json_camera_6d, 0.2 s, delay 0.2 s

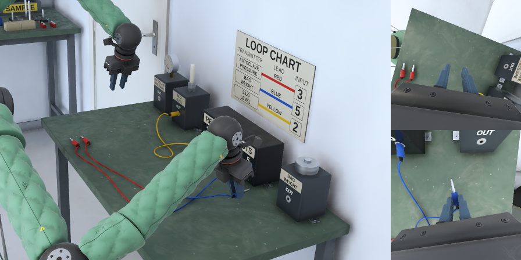R 113 168 1589, 19 77 61, 68 35 -65, 14. L -273 -157 2056, -26 72 64, 81 -21 56, 28. Camera 1704, 6 -91 -42
{"right": {"position": [0.113, 0.168, 1.589], "rotation": [0.707, -0.542, 0.455, 0.681, 0.346, -0.645], "gripper": 0.014}, "left": {"position": [-0.273, -0.157, 2.056], "rotation": [-0.534, -0.658, 0.531, 0.806, -0.206, 0.556], "gripper": 0.028}}

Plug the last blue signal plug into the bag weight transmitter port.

{"right": {"position": [0.190, 0.189, 1.585], "rotation": [0.831, -0.466, 0.304, 0.501, 0.388, -0.774], "gripper": 0.000}, "left": {"position": [-0.272, -0.156, 2.057], "rotation": [-0.534, -0.658, 0.531, 0.806, -0.206, 0.555], "gripper": 0.028}}
